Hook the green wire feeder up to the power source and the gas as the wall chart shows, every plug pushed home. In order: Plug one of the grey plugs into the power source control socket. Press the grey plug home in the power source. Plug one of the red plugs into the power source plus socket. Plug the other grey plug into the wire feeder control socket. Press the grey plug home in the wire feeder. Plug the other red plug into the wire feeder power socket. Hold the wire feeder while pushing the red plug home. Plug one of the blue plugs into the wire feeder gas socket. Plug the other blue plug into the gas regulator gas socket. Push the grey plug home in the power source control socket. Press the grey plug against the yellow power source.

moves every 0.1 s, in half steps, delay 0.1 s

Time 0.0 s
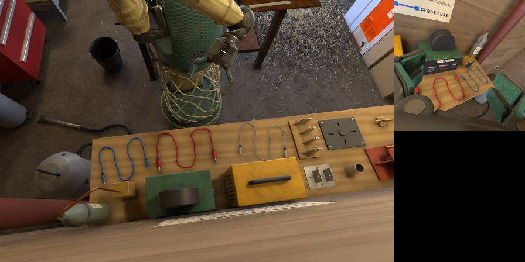C569 R508648346453543423413489547112e432562393

hold
R500498500
R500490500e500490500
R500478500e502478500
R502468502e502468500
R502462502e500464500
R500454500e496460502
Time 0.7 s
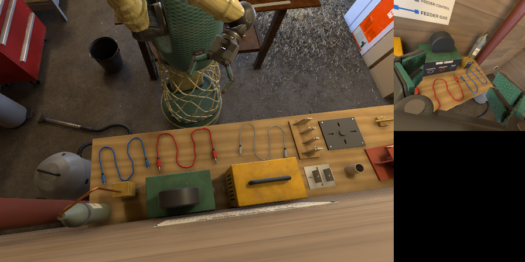C569 R508643346453543423413489547112e432558393

R500452500e496458504
R500454500e498460502
R500458500e500460502
R500462500e502460500
R500462502e502460498
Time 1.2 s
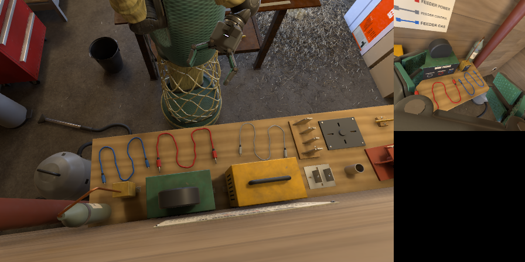C569 R508631346453543423413489547112e431547393

R502460500e502460500
R502460500e502460500
R500460500e500460500
R500458500e498458500
R500460500e500458500
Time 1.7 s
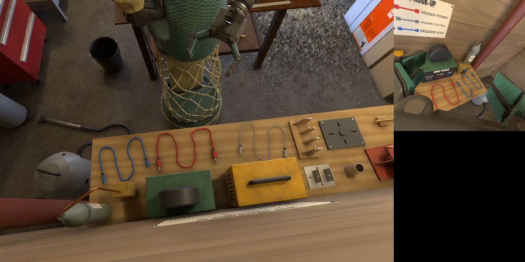C569 R509620346453543423413489547112e431536393

R500460502e500460500
R502458502e500460500
R500458500e500460500
R500460500e500460500
R500462500e502460500
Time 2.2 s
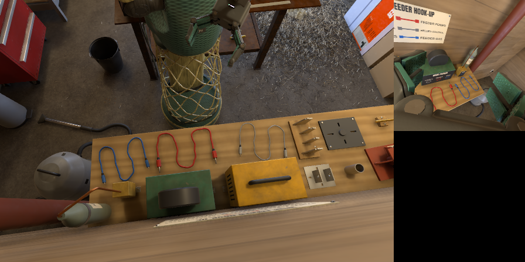C569 R508607346453543423413489547112e431522393

R502462500e502460498
R502460500e502460500
R500462500e500460500
R500462502e500460500
R500466502e502462496
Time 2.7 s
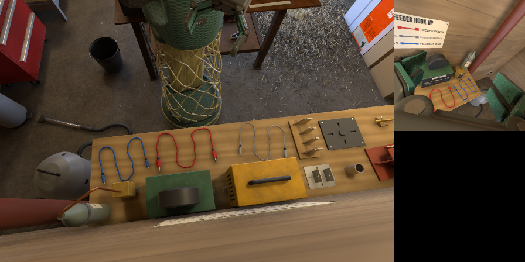C569 R509597346453543423413489547112e431513393

R500474500e506464494
R500486500e504478496
R502494500
hold
R500498500
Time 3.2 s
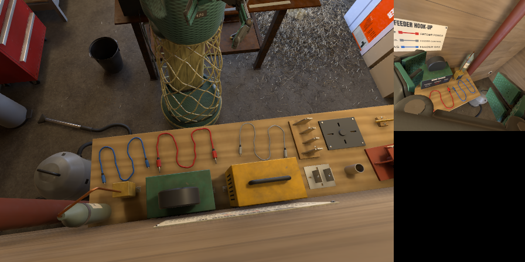C569 R509592346453543423413489547112e432506392

hold
hold
B500500498
B500500490
B500500482
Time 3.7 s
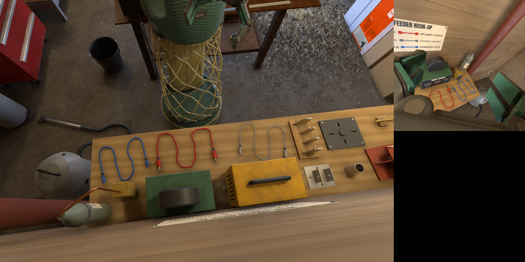C569 R508592346452543423413489548112e432506393

B500500482
hold
hold
hold
R508514498506496510460 B500500500
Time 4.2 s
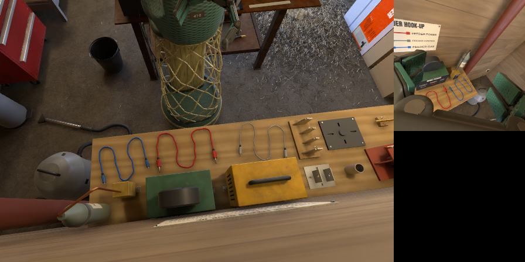C569 R502592345449543425415489551112e428506395

R512532498513490520460
R524558493523484535460
R534578489532478551460
R542590487536474557474
R542592489538472557500e592542437
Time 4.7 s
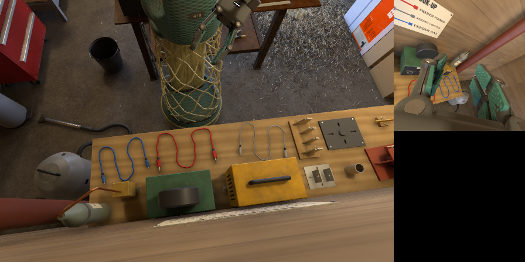C569 R508606343446541426418453533044e441509388

R538594491540472557500
R536596489542470557500e590546451
R540596487542470557500e602532487
R542594489542468555500e598536489
R544592492542466555500
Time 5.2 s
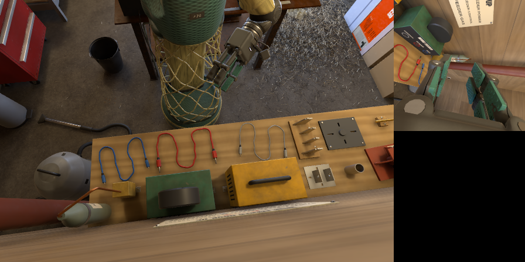C569 R519633340445538426455411488041e468520376

R540594489544464551500
R536596485544462551500
R536592487540460549500
R538584491535460543500e541560461
R536578493531462539500e524562455
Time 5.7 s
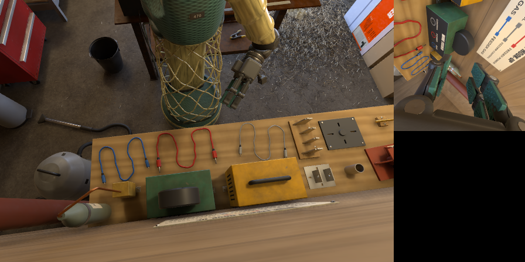C569 R530659337452541423513416447040e488537366

R534582491531460541500e529560463
R534586487533454543500
R540590489532448545500
R542590491529446543500
R540590489527446543500e515568461
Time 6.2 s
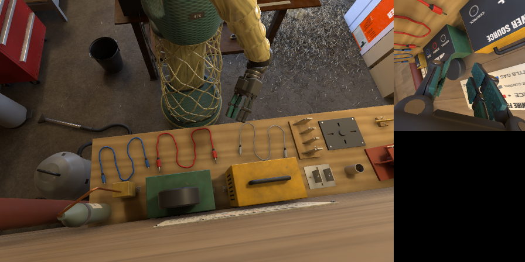C569 R541684334467547418567450445041e499553358

R538588487523444543500e488588434
R537596485521442541500e482598433
R538598487517444539500e486600442
R534592487513454532500e490586456
R523586483509468520500e505570476
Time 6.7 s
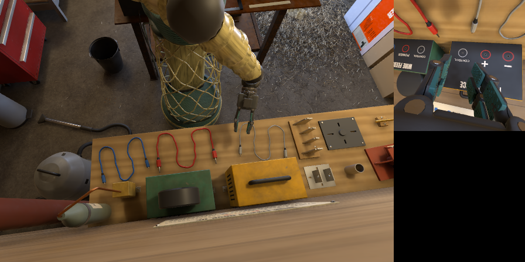C569 R552712330491555417599496486041e500581342

R511568484504482510500e501558480
R502544488e479558471
R498522492e473542473
Re484516487
hold
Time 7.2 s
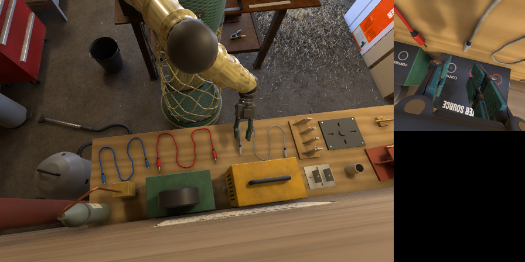C569 R553723327494556417600501494041e498593337

hold
R500502498
R500512490
R501522482
R505534474500502500500
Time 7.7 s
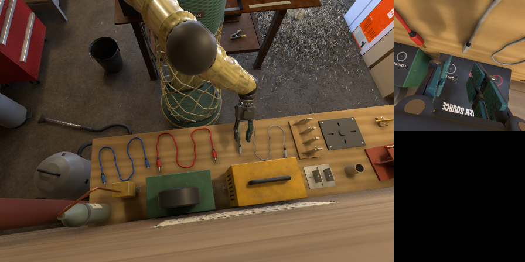C569 R554725326495556417600500494040e497594337

R507544468500502500487
R505544470
R501536480500500498500
R500524490
R500514496500500500500
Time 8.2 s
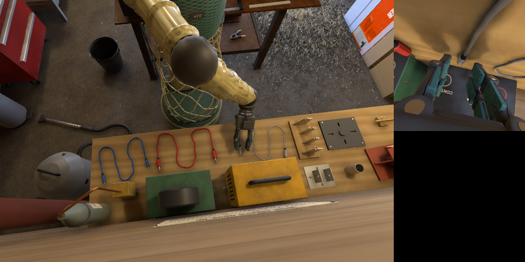C569 R555736319494556417600500492038e498603335

R500506500
hold
R500500500500500500473
hold
hold
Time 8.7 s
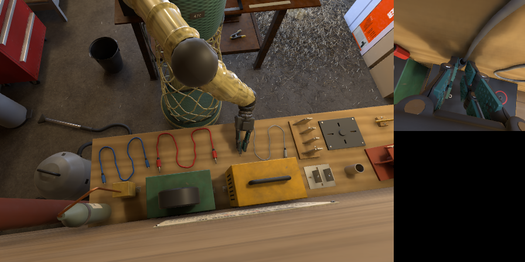C569 R555737318494556417600500492014e499605335

hold
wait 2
R500488500
R498476498500498500500
R490466488500494500500
R479464479500486500500
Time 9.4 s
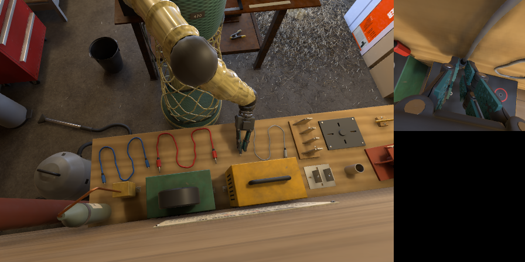C569 R555735318494556417600500493013e498602335

R467466465500480500500e445452486
R463476459500476500500
R469486465500480500500
R481490479500486500500
R492494492
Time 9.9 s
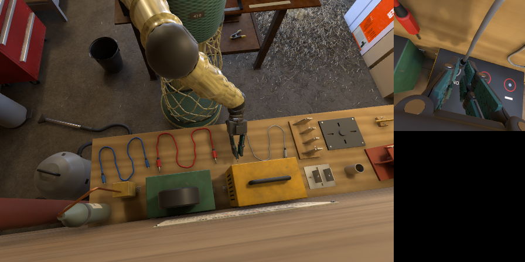C569 R547727309509556417599500510013e486591332

hold
hold
R500500494
R502500488
R501500482500498500500
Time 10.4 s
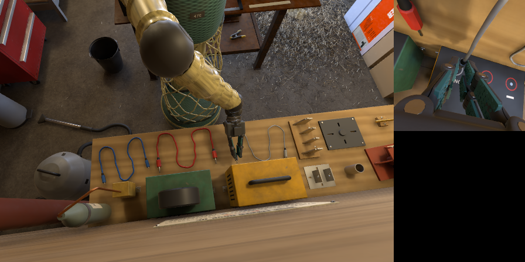C569 R546726308511556418599500513013e484590332

R501500478
R501500478
R501500480
R501500482
R502500486
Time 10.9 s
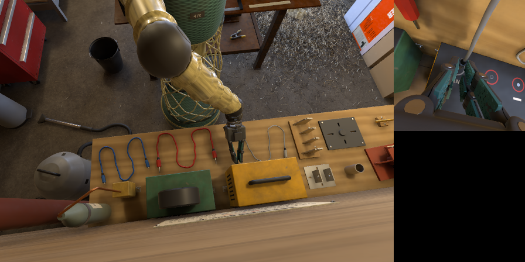C569 R546727302511556418599500514013e483590332

R502500490
R502500488
hold
hold
hold
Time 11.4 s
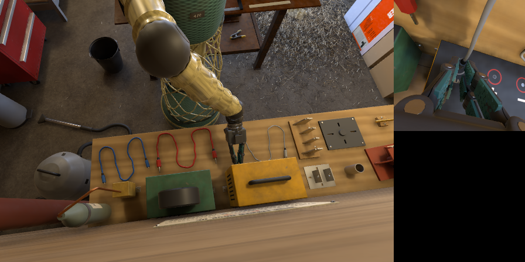C569 R546727300511556418599500514013e482589331

R502500492
R504500486
R505500478498498498500
R505500474494498498500
R505500470492498498500
R505500468492500498500
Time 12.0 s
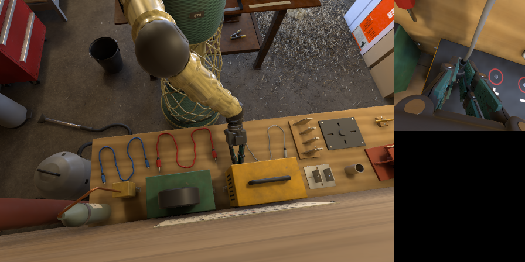C569 R546727298512556418599500514014e482590331

R507500464490500498500
hold
R505500466
R505500472494500496500
R503500478496500498500
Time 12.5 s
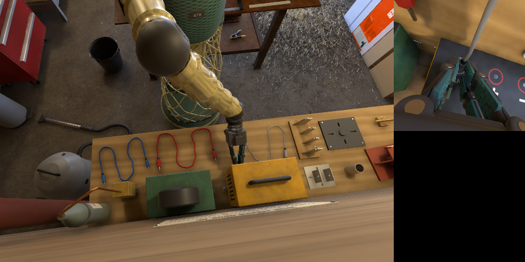C569 R547726298512556418599501515013e482590332

R504500486498500498500
hold
R504500488
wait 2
R503500482
R503500476494500498500
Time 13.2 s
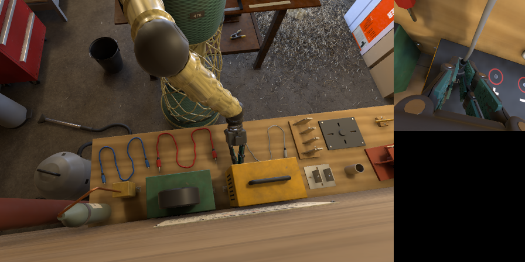C569 R547726298512557419599500515013e482589331

R505500470490498498500
R507502464488498498500e502518496
R507502462
R507502460
R507502464
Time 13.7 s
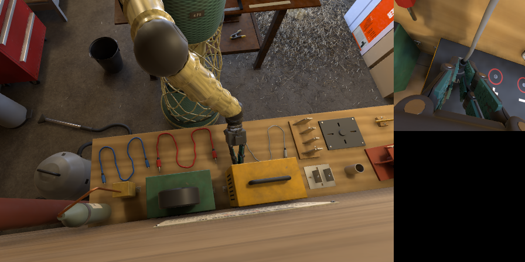C569 R547726298513556418599500516014e481590331

R505500470492500498500
R503500480496500498500
R504500488500500498500
R504500490
hold
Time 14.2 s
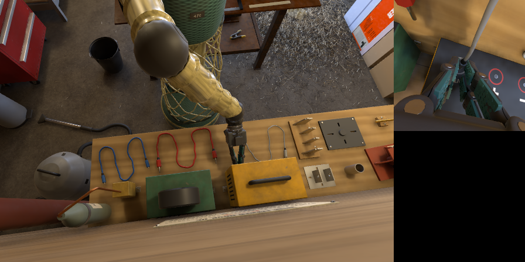C569 R547726298512556418599500515013e481589331

hold
R503500484496498498500
R503500478494498498500
R505500470492498498500
R507500462490498498500
R507502460
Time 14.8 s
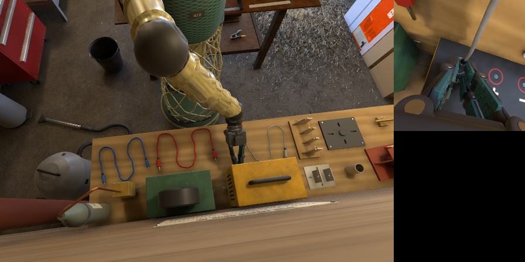C569 R547727298513556418599500516014e481590331

R507502460488498498500
hold
R509502460
R509500460
R507500460
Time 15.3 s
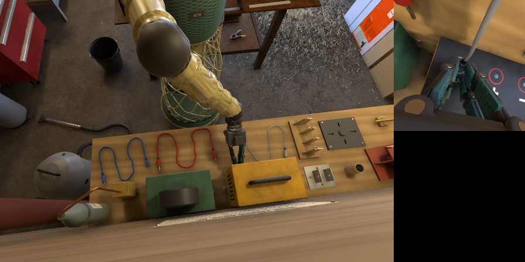C569 R547727298513554417599501516014e483590331

hold
hold
R507500460496498498500
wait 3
R507500464
R505500468498496498500
R503500478502496500500
